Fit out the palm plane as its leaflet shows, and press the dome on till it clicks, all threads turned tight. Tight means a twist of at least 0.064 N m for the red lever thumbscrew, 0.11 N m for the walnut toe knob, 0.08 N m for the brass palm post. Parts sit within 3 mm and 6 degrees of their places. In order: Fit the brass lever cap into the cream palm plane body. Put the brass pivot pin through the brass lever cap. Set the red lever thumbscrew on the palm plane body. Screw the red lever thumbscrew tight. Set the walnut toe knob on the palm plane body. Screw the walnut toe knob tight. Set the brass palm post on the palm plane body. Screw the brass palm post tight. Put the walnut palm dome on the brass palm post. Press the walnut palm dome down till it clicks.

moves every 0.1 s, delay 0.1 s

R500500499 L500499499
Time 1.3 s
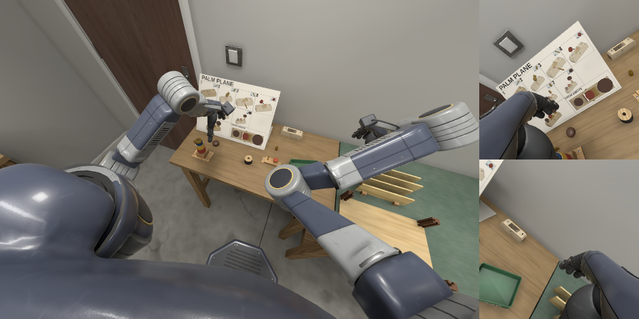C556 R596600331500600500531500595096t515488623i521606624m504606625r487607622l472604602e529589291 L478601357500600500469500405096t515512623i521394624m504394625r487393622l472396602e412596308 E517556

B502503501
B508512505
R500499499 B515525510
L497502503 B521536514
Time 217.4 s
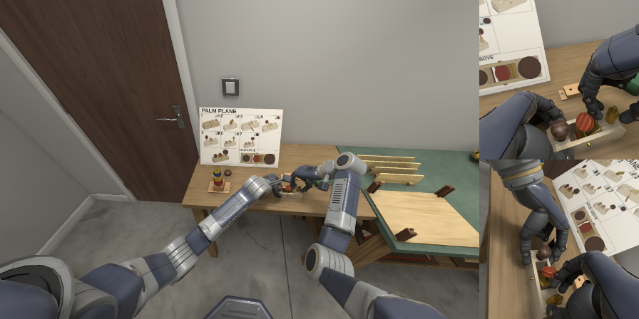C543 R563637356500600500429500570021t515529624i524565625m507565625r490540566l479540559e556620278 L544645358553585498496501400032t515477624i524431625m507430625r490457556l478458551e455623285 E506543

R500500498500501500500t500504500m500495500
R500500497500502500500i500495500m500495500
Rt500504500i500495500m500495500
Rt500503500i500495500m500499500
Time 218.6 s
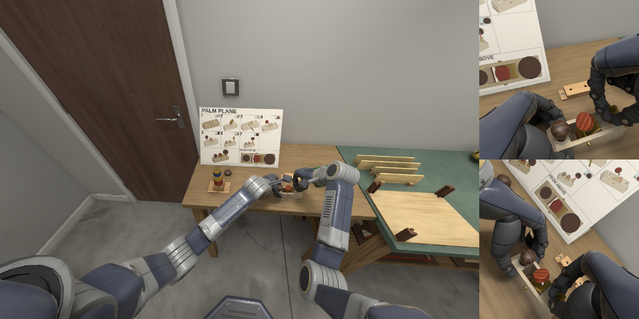C543 R563637356500600500481500598000t516540623i522549623m506561626r490540564l479539557e550625268 L544645358553585498496501400032t515477624i524431625m507430625r490457556l478458551e455623285 E506543

R501499501500533500500m499490496r500500497l501501497e487502493
R501499501500533500500t499510496i499498499m499489495r500500497
R502500500500533500500t500514495i499496498m499488495r500500497l500500498
R501500500500531499500t500512496i500498499m500489495r500500497l500500498
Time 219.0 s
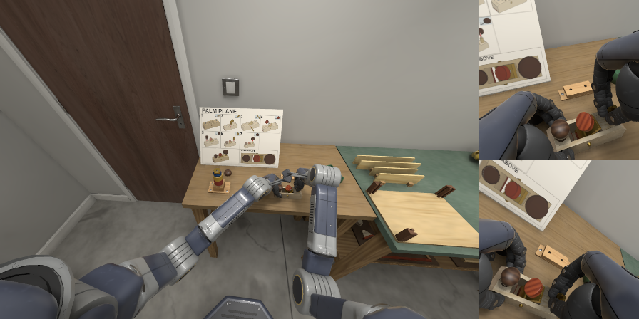C543 R563637357499600501530499595001t516538623i522549623m506561625r490540560l479540554e545626266 L544645358553585498496501400032t515477624i524431625m507430625r490457556l478458551e456623285 E506543

R502500500499519499500t501514495i499497499m499488495l500500498
R502499499499507500500t501516494i499496498m499488494r500501498l500501498
Rt501519492i499494497m499487493
Rt501521491i499493497m499486493l500501499
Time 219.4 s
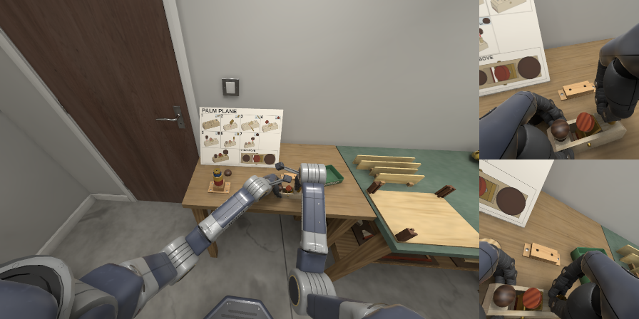C543 R563637357500600501546500589000t516540623i523548623m507559625r490541558l479540552e543626267 L544645358553585498496501400032t515477624i524431625m507430625r490457556l478458551e456623285 E506543

Rt501516494i499495498m499489495
Rt500505498i499499499m499496498
R502500498500499500500t500499500i500501500m500501500l500499500
Rt500498500i500503500m500502500 Lt504467488m499516493
R501500498499496500500t499497500i500504500m500503500
R501500498499482500500t499496500i500504500m500504500
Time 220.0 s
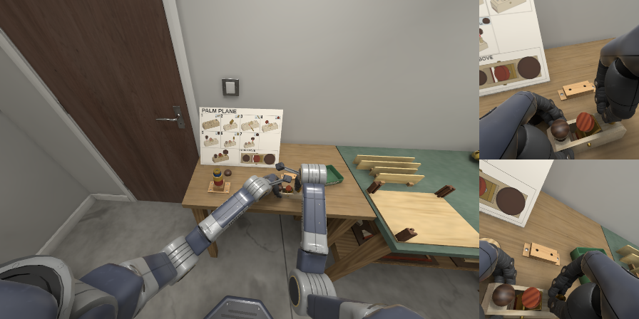C543 R563637357500600501545499589004t517537623i523551623m507562625r490541557l478540552e543626266 L544645358553585498496501400032t515477624i524431625m507430625r490457556l478458551e455623285 E506543

R500500498500467500500t498492501i500510502m500505500r500499503l501500502
R500500497500460500500t498492501i501510502m499503500r500499506l501499505
R500499498500459500500t499495501i501509502m499500500l500500504
R500499498500459500500l500500503
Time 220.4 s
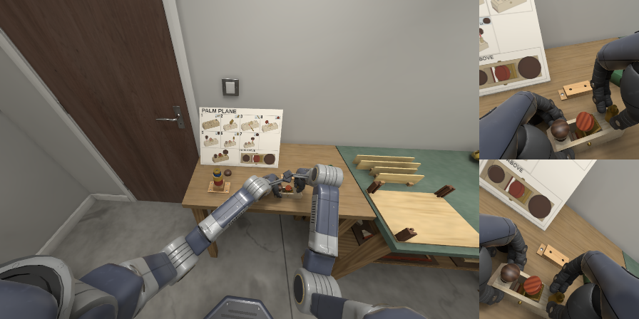C543 R563638356500600500498500600019t515529624i523561625m506566625r491540562l479539555e548625268 L544645358553585498496501400032t516477624i524431625m507431625r490457556l478458551e455623285 E506543

R499499498500459500500r500500502l500500502
R500499498501459500500i500501500r500500502
R500499498501462501500l500500502
R500499498500476501500r500500502
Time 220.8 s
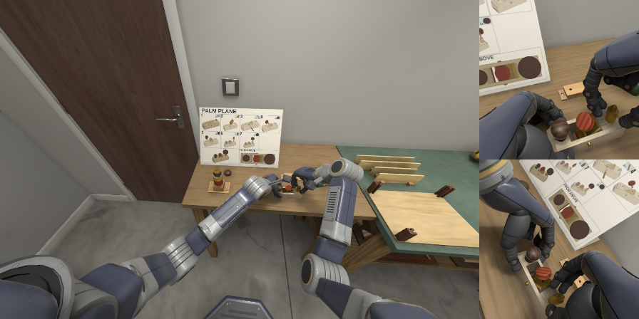C543 R563638356500600500435500576021t515528625i524564625m506565625r491540565l479539558e555621276 L544645358553585498496501400032t516477624i524431625m507431625r490457556l478458551e455623285 E506543

R500499499500492500500l500500502
R499499499
Rr499501500
Rt500505500i500496500m500496500
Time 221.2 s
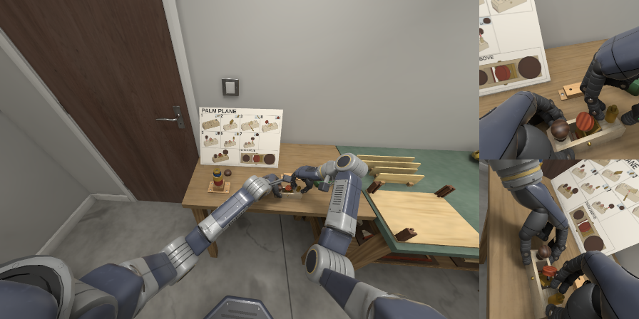C543 R564637356500600500430500571021t515528625i524564625m506565625r491540566l478539560e556620278 L544645358553585498496501400032t516477624i524431625m507431625r490457556l478458551e455623285 E506543

R500500500500499500500t500506500i500495500m500495500
Rt500506500i500495500m500495500
R499499500500499500500t500505500i500495500m500495500
Rt500505500i500495500m500500499
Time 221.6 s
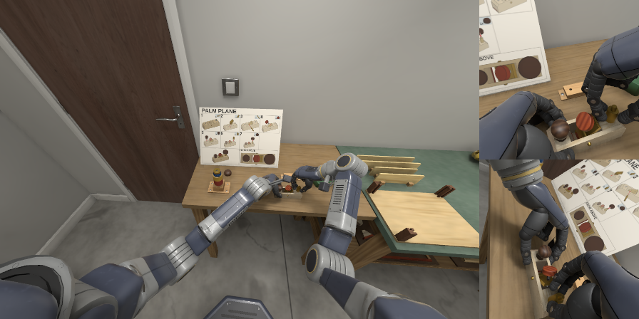C543 R564637356500600500429500570011t515534625i524559625m506561626r490540566l478539560e556620278 L544645358553585498496501400032t516478624i524431625m507431625r490457556l478458551e455623285 E506543

Rt500500499i500494500
R500500499500503500500i500494500m500501499
R499500500500514500500t500507498i499498499m500497499
R498499500500526500500t501517495i498495497m500492497r500500498l501500498
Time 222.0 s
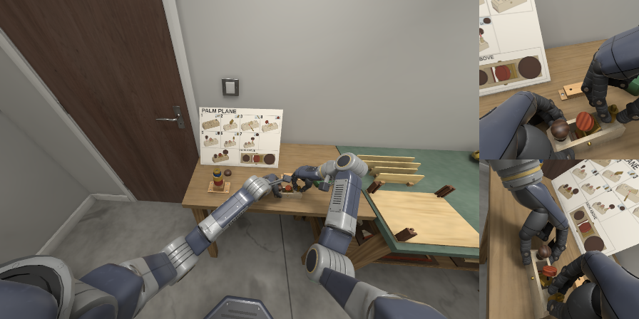C543 R564638356500600500432500573008t515534624i524553626m506562625r490540566l478539560e555621276 L544645358553585498496501400032t516478624i524431625m507431625r490457556l478458551e455623285 E506543

R498499500500531500500t501519495i498496497m500492497r500500497
R498499501500532500500t502518494i499495498m500491496l501500497e484509485
R499499501500533500500t503519493m499488495r500500497l501500497
R500499501500533500500t502517494r500500497
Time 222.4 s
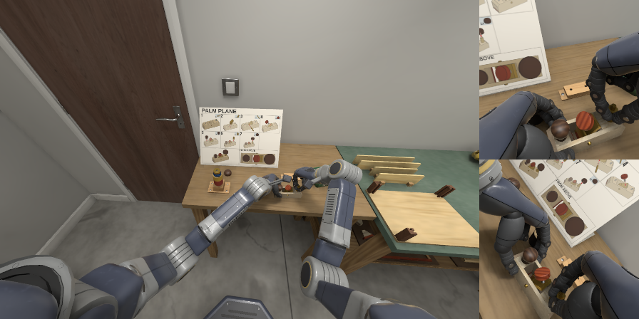C543 R563637356499600500479500598002t515539624i522549623m507563626r490540563l479539557e549625270 L544645358553585499496501400032t517477624i524431625m507431625r490457556l478458551e455623285 E506543

R500500501500533499500t503518492i499496498m499486494l501500498 Lt501467488m499515494
R500500501500533499500t503520492r500500497l500500498
R500499501500533500500t504521491i499496498m499485494l500500498
R501499501500531500500t503523490i499495498m498484493r500501497l500500498
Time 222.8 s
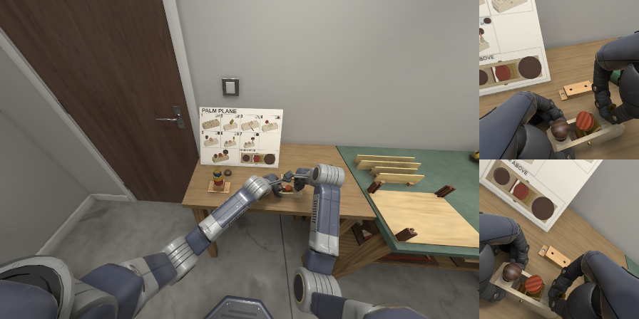C543 R563637357500600500522500597001t515539624i522548623m508563626r490540560l479539554e545626266 L544645358553585499496501400032t516477624i524431625m506431625r490457556l478458551e456623285 E506543

R502499500500519500500t504524489i499494497m498483492l500501498
R502499499500507500500r500501498
Rr500501498l500501499
hold
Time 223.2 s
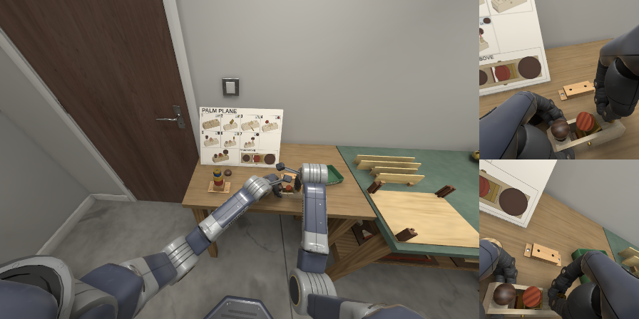C543 R563637357499600501544499590000t516541623i523548623m508561625r490541557l478540552e543626266 L544645358553585498496501400032t516477624i524431625m507431625r490457556l478458551e456623285 E506543

Rt502518493i498495498m498488495l500501499
Rt501506498i499498499m499496498r500500501l501500500
Rt500499500i500501500m500501500l500499501
R502500498t500498500i501502500m501502500l500499501
R502500498499496500500t500497500i501503500m501503500
R501500498499482500500t499496500i500504500m500504500
